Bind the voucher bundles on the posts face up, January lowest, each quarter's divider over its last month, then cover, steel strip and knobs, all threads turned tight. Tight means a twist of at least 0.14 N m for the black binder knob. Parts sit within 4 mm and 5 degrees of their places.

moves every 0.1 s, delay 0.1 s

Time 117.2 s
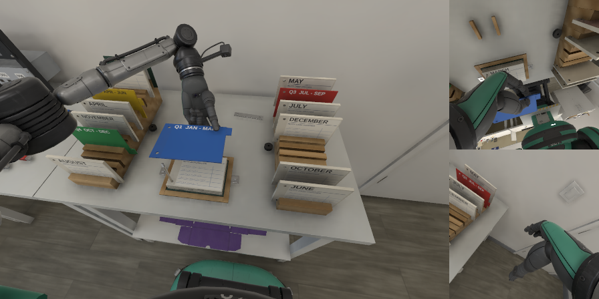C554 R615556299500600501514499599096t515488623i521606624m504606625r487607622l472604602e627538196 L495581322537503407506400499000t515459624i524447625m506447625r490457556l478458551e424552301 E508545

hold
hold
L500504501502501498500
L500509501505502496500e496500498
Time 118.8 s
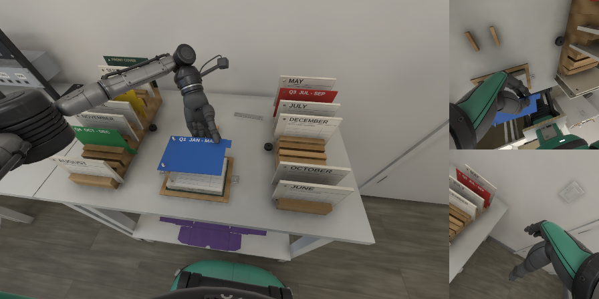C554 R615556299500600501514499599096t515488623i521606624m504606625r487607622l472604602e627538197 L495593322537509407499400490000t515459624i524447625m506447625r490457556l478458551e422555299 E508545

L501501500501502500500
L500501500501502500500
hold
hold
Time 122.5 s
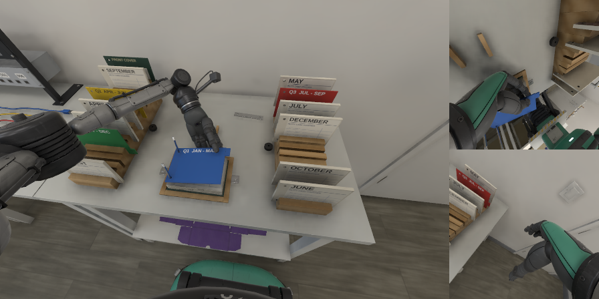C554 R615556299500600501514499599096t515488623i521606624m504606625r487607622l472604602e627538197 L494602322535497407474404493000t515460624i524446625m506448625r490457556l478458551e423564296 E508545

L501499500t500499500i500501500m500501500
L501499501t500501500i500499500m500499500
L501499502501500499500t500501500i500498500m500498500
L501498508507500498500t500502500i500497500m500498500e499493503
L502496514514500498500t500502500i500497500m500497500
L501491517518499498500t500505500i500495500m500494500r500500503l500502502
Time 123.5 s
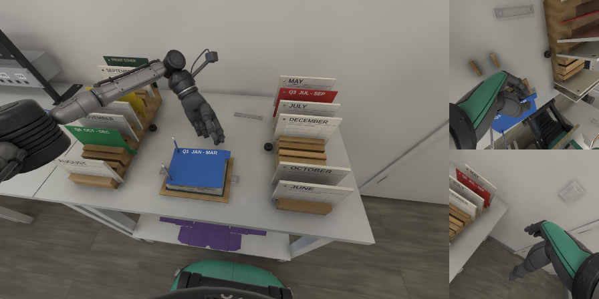C554 R615556299500600501514499599096t515488623i521606624m504606625r487607622l472604602e626538196 L494596329537524410471411464013t515467624i524439625m506439625r490459560l479461554e417557296 E508545

L481453502519495500500t500502500i500498500m500498500r500500502l500500502e466475485
L476462505519496500500r500500502
L470470508519496500500m500499500r500500502l500500502
L464480510518496500500
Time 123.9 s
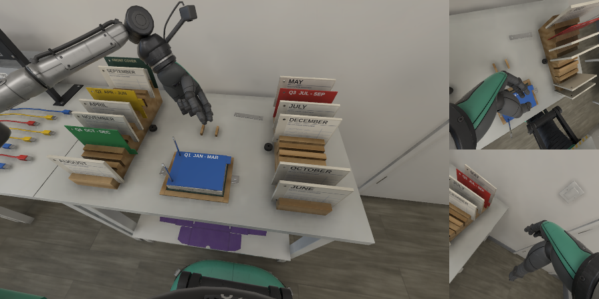C554 R615556299500600501514499599096t515488623i521606624m504606625r487607622l472604602e627538197 L486579331543548424475425439016t515468624i524437625m506437625r490459564l479461558e402548290 E508545

L460486511518496500500r500501501l500500501
L458489512519496500500r500501501
L458489512519496500500
L458490512519496500500
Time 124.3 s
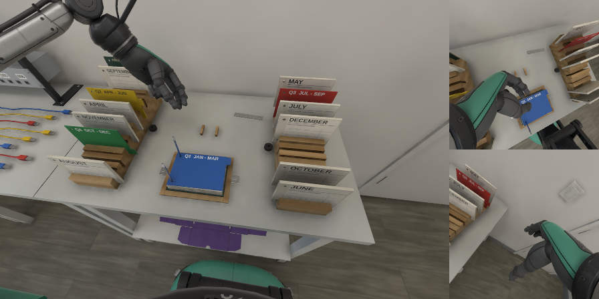C554 R615556299500600501514499599096t515488623i521606624m504606625r487607622l472604602e627538197 L470572336546567442479445419017t515469624i524437625m506437625r490460566l478461559e390544279 E508545

L458491512519496500500
L458491512518496500500
L458492511518495500500
L460496510519495500500
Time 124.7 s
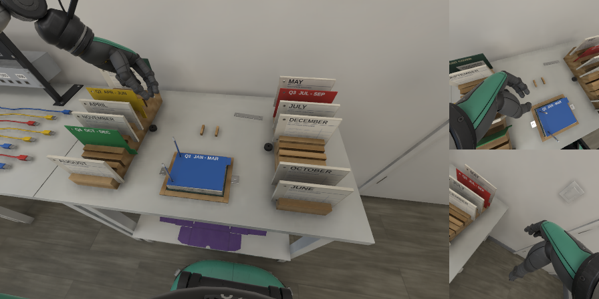C554 R615556299500600501514499599096t515488623i521606624m504606625r487607622l472604602e627538197 L452569342549580466485469406017t515469624i524437625m506437625r490460566l478461559e381540265 E508545

L462502508519496500500
L466510505519496500500
L469517503519496500500
L474519501517496499500
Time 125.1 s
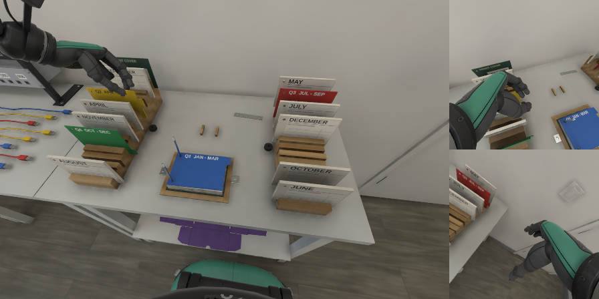C554 R615556299500600501514499599096t515488623i521606624m504606625r487607622l472604602e627538197 L436570347550586492491496400017t515469624i524437625m506437625r490460566l478461559e375534249 E508545

L479516501514496499500e497494477
L487510501508498500500
L495503500503499500500
hold
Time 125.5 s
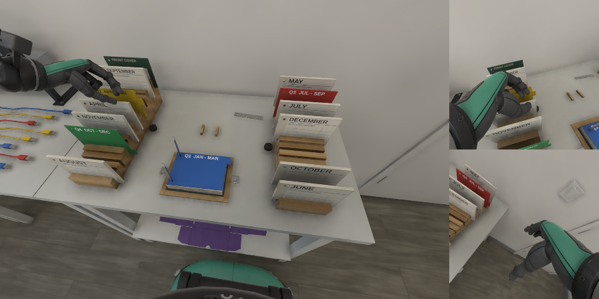C554 R615556299500600501514499599096t515488623i521606624m504606625r487607622l472604602e627538197 L427576348550586512496516401017t515469624i524437625m506437625r490460566l478461559e374531240 E508545

L501500500
hold
hold
hold
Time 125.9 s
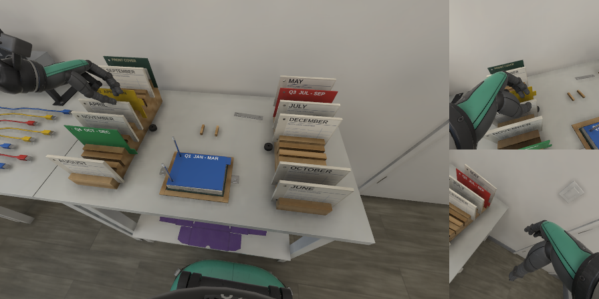C554 R615556299500600501514499599096t515488623i521606624m504606625r487607622l472604602e627538197 L427576348550586512496516401017t515469624i524437625m506437625r490460566l478461559e374531239 E508545

L501507500
L502514500501500500500
L502518500
L501516500
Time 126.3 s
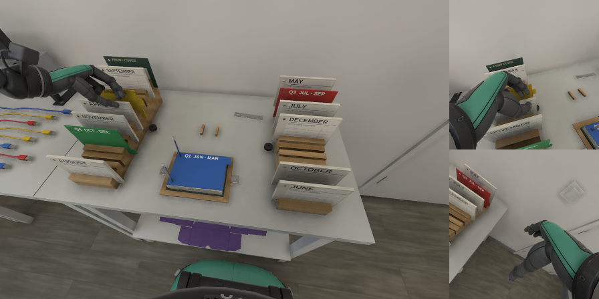C554 R615556299500600501514499599096t515488623i521606624m504606625r487607622l472604602e627538197 L427580348550586513496517401017t515469624i524437625m506437625r490460566l478461559e374531240 E508545

L500510500
L500504500
hold
Lt500497500i500502500m500503500
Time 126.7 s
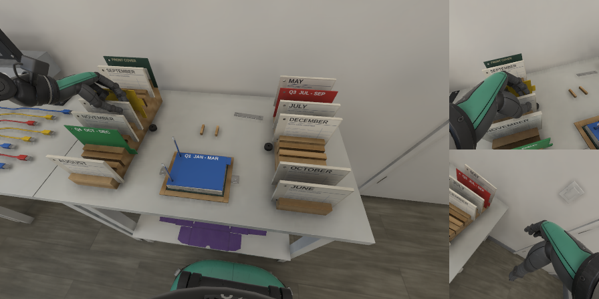C554 R615556299500600501514499599096t515488623i521606624m504606625r487607622l472604602e627538197 L428584348550586513496517401017t515469624i524437625m506437625r490460566l478461559e374531240 E508545

Lt500495500i500504500m500505500
Lt500495500i500504500m500505500
Lt500495500i500505500m500505500
Lt500495500i500505500m500505500
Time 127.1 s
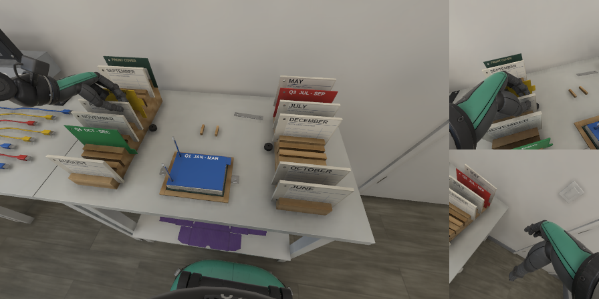C554 R615556299500600501514499599096t515488623i521606624m504606625r487607622l472604602e627538197 L428584348550586513496517401008t515464624i524441625m506442625r490460566l478461559e374531240 E508545

Lt500497500i500505500m500501500
Lt500498499i500502500m500501499
Lt501493498i499502499m499504498r500500499
Lt501487496i498505498m499507497r500500497l501499498
Lt502484494i498506497m499508496l501499497
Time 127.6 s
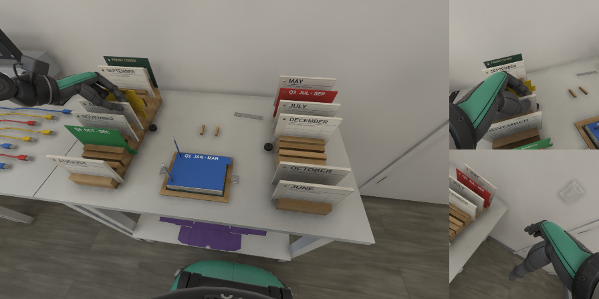C554 R615556299500600501514499599096t515488623i521606624m504606625r487607622l472604602e627538197 L428584348550586513496517401004t515463625i524444626m506443625r490460566l478461559e374531240 E508545

Li499507497r500500497
Lm500508497r500500497l501500498
Lr500500497l500500498
L500500500r500500497l500500498
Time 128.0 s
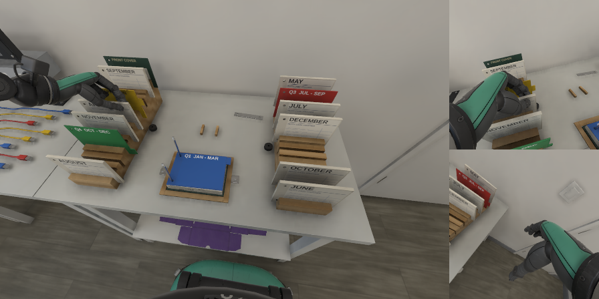C554 R615556299500600501514499599096t515488623i521606624m504606625r487607622l472604602e627538197 L428584348550586513496517401002t515461624i524444625m506444625r490460561l479460556e374531240 E508545

hold
Lt501485495r500499497l500499498
L500498500
L500486500
L500471500r500499499l500499498
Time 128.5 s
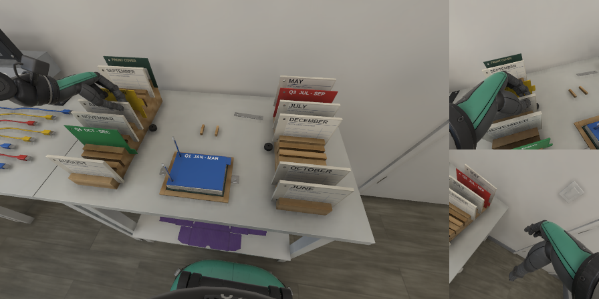C554 R615556299500600501514499599096t515488623i521606624m504606625r487607622l472604602e627538197 L428583348550586512496517401002t515462624i524444625m507444626r490459557l478459553e374531241 E508545

L500458500496501501500
L500452500492501502500
L503450500488500503500m499508496r499499499
L508455499485500503500
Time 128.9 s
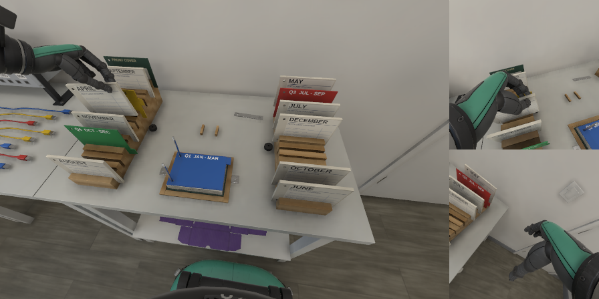C554 R615556299500600501514499599096t515488623i521606624m504606625r487607622l472604602e627538197 L428566348549587506495509401002t515462624i524445625m507444626r490458557l478458551e374531241 E508545

L516470497482501503500
L523486494481501504500
L528500492480501504500
L530507491480500504500
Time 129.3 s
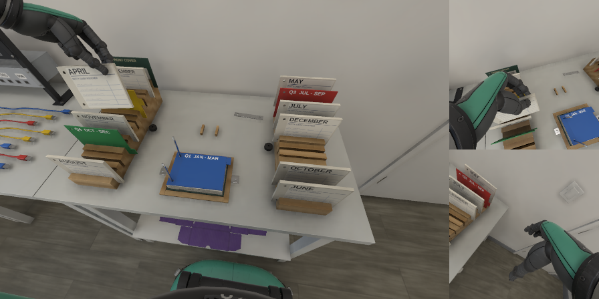C554 R615556299500600501514499599096t515488623i521606624m504606625r487607622l472604602e627538197 L435555345545588483495484401002t515462624i524445625m506444626r490458556l478458551e377535254 E508545

L531511490480500504500
L531511490480501504500
L531511490480501503500e519504533
L531512491480501503500
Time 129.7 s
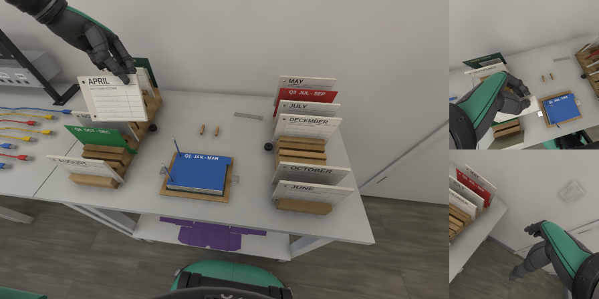C554 R615556299500600501514499599096t515488623i521606624m504606625r487607622l472604602e627538197 L448560340541581458496456411002t515462624i524445625m506444626r490458556l478458551e383539269 E508545

L530512491481501504500
L531513490481501504500
L530513490480500504500
L530514490480500503500
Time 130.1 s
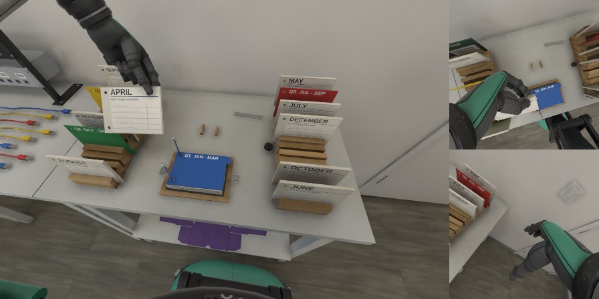C554 R615556299500600501514499599096t515488623i521606624m504606625r487607622l472604602e627538196 L461565335537568436497432427002t514462624i524445625m506444626r490458556l478458551e392540281 E508545

L530515490481501503500
L529515490481501503500
L529516490480500504500e527505519
L529517490480500504500i499504499m499510495r500499500e527501517
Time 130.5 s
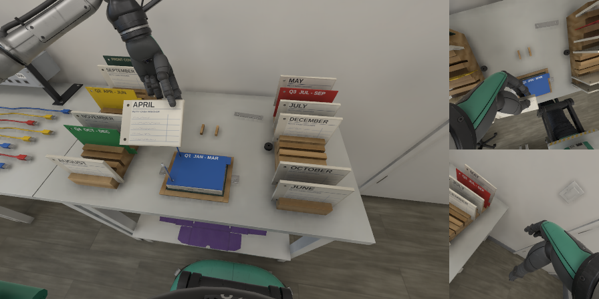C554 R615556299500600501514499599096t515488623i521606624m504606625r487607622l472604602e627538196 L473570331534548419500414449002t514462624i524445625m506444626r490458556l478458551e403544291 E508545

L528517490481501504500e527501515
L528517489481501503500e528501515
L528518489480500503500e529503514
L527517490481500503500e531503513
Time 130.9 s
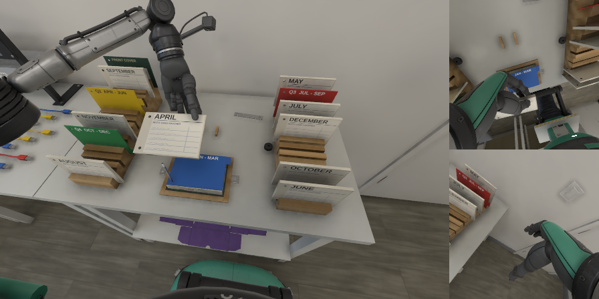C554 R615556299500600501514499599096t515488623i521606624m504606625r487607622l472604602e627538197 L485577326531524408504403476002t514462624i524445625m506444626r490457556l478458551e415545298 E508545

L524516491483500503500e529506509
L520513492486500503500
L511508495492500502500
L504502498
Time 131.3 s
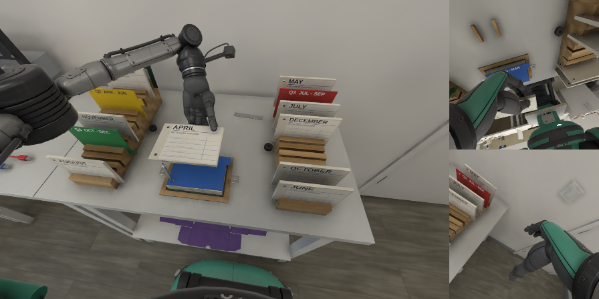C554 R615556299500600501514499599096t515488623i521606624m504606625r487607622l472604602e626538197 L494583322530504405508400499002t514462624i524445625m506444626r490457556l478458551e427548303 E508545

hold
hold
hold
hold
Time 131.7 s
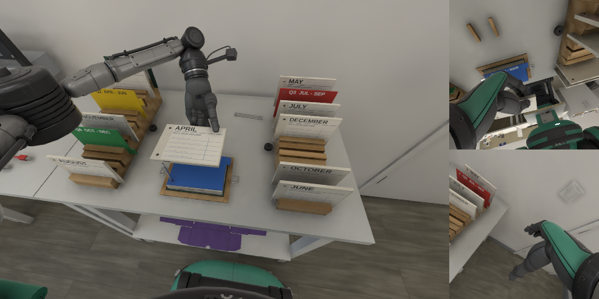C554 R615556299500600501514499599096t515488623i521606624m504606625r487607622l472604602e627538197 L495583322530503405508400499002t514462625i524445625m506444626r490457556l478458551e428548303 E508545

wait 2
L499500500
hold
Lt503485494
hold
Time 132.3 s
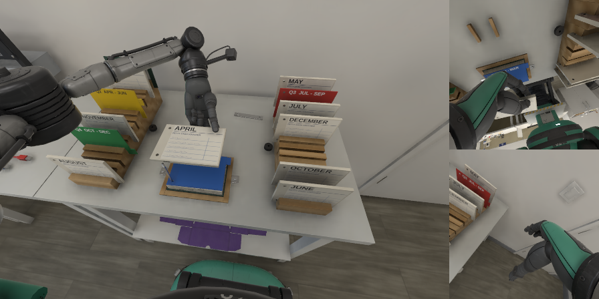C554 R615556299500600501514499599096t515488623i521606624m504606625r487607622l472604602e627538197 L495583322530503405508400499002t514462625i524445625m506444626r490457556l478458551e428548303 E508545

hold
L499502500500499499500
L499504500
L500506500501498498500
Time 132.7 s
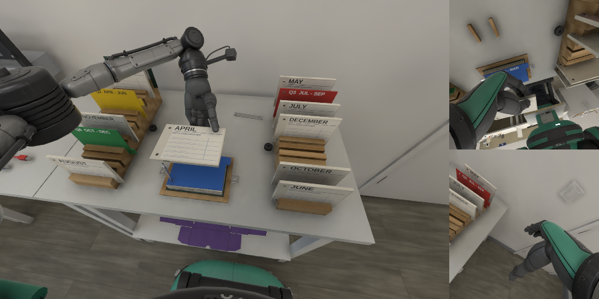C554 R615556299500600501514499599096t515488623i521606624m504606625r487607622l472604602e626538197 L494583322531503405508400499002t514462624i524445625m506444626r490457556l478458551e428549303 E508545

L500506500501498498500
L500507499
L500508499
L500508500500499500500
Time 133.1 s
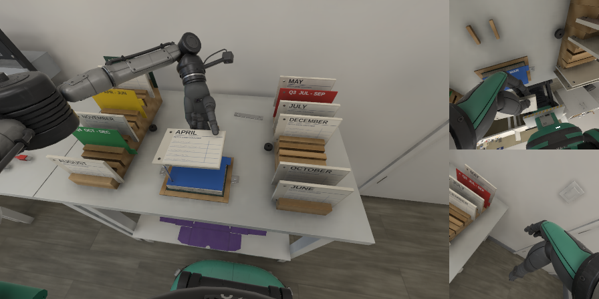C554 R615556299500600501514499599096t515488623i521606624m504606625r487607622l472604602e627538197 L494586322533503406505400498002t514462624i524445625m506444626r490457556l478458551e426550302 E508545

L500508500
L500508500500498500500
L500508499
L499508499
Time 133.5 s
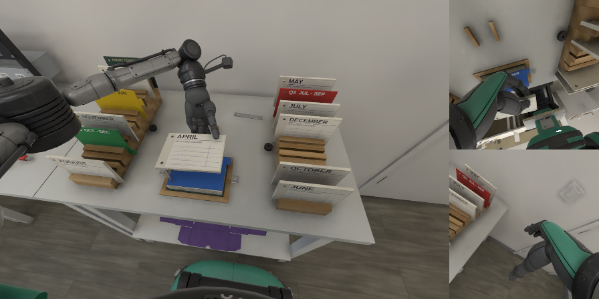C554 R615556299500600501514499599096t515488623i521606624m504606625r487607622l472604602e627538197 L495590322534503406505400498002t514462624i524445625m506444626r490457556l478458551e426552302 E508545

L500507500
L500505500500501500500
L501502500500502500500
L501501500
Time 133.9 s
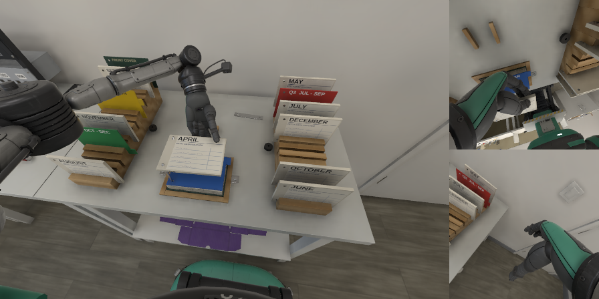C554 R615556299500600501514499599096t515488623i521606624m504606625r487607622l472604602e627538197 L495593322534503406505400498002t515462624i524445625m506444625r490457556l478458551e427553301 E508545

L501500500500501500500
L500500500500501500500
hold
hold
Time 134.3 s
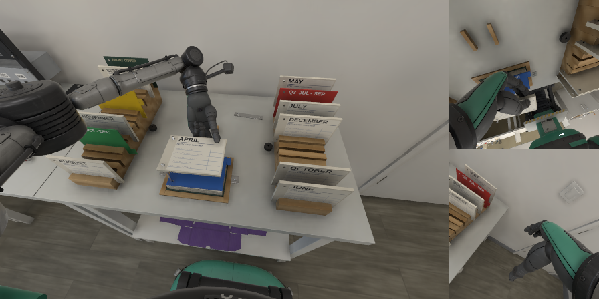C554 R615556299500600501514499599096t515488623i521606624m504606625r487607622l472604602e627538197 L495593322532503405505400498002t515462624i524445625m506444625r490457556l478458551e428553302 E508545

L499503500
L499507500
L499511499
L500512499
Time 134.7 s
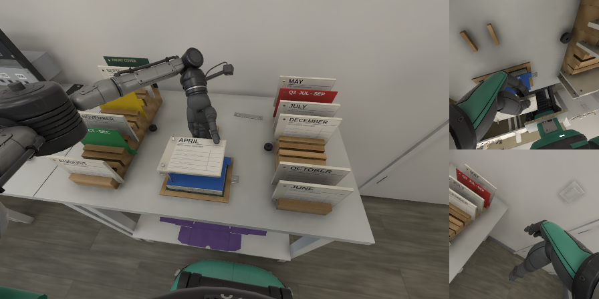C554 R615556299500600501514499599096t515488623i521606624m504606625r487607622l472604602e627538197 L495595322532503405505400498002t515462624i524445625m506444625r490457556l478458551e428554302 E508545

L500513500
L500513500t502485495i498506498
L500511499499500495500
L500508499498500489500
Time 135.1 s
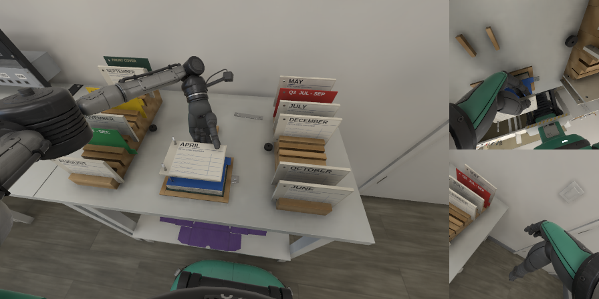C554 R615556299500600501514499599096t515488623i521606624m504606625r487607622l472604602e627538197 L494600322532503405505400498002t515462624i524445625m506445625r490457556l478458551e430556301 E508545

L499505500498500488500
L499502500499500490500
L499500499499500494500
hold
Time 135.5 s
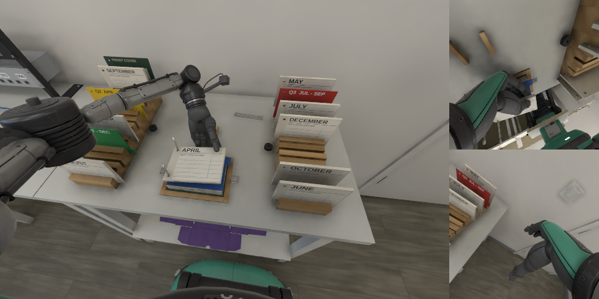C554 R615556299500600501514499599096t515488623i521606624m504606625r487607622l472604602e627538197 L494602322532496405490400500002t515462624i523445625m506445625r490457556l478458551e429560300 E508545

hold
L500500500
hold
hold
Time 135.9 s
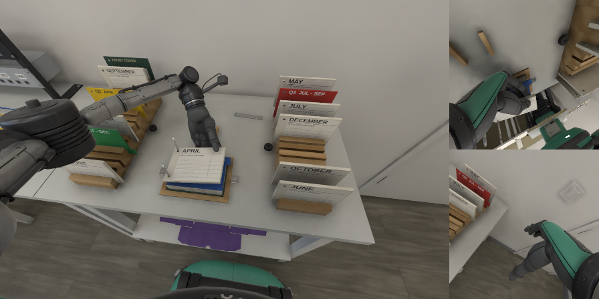C554 R615556299500600501514499599096t515488623i521606624m504606625r487607622l472604602e627538197 L494602322532495405488401501002t515462624i523445625m506445625r490457556l478458551e429560300 E508545

Lt502488496i500503499m500506497
Lt501496499i500501500m500502499
L500499500t500501500i500499500m500499500
Lt500501500i499499500
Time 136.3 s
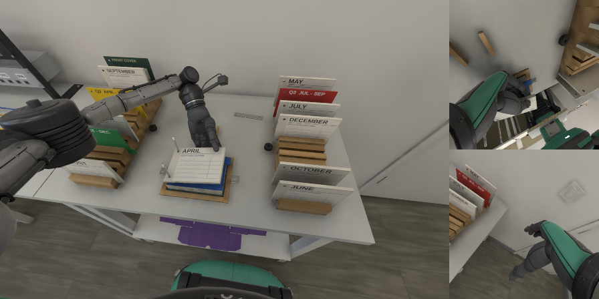C554 R615556299500600501514499599096t515488623i521606624m504606625r487607622l472604602e627538197 L494602322532495405488401501003t515463625i523445625m507444625r490457556l478458551e429560300 E508545

Lt500502500i500498500m500499500
Lt500502500i500497500m500498500
Lt500505500i500494500m500494500r500501501l500501501
L500500500i500495500m500494499r500500503
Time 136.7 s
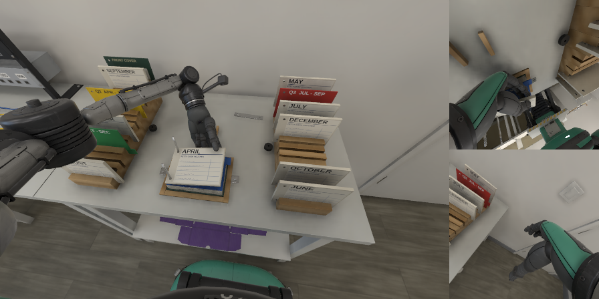C554 R615556299500600501514499599096t515488623i521606624m504606625r487607622l472604602e627538197 L494602322532495405488401501008t514465625i523443625m506442626r490457556l478458551e429560300 E508545

Lt501503500m500494500r500500504l501502505
Lm500494500r500501503l501501504
Li501499500m500494501r500503504
L500501500500500500500m500493501r500502504l500500502
